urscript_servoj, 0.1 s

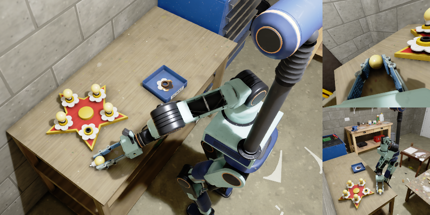R joints -70 76 -26 119 -4 -83 -154, 421 444 21, 51 79 -34, 84 -54 0, 42. Torso joints 356. Camera -127 810 1260, 33 -49 -81, -81 -59 3
servoj([-1.2148, 1.3188, -0.4550, 2.0733, -0.0675, -1.4467, -2.6856])
rq_move(177)
set_torso([0.356])

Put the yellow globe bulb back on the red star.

servoj([-1.2168, 1.3098, -0.4582, 2.0807, -0.0708, -1.4454, -2.6842])
rq_move(195)
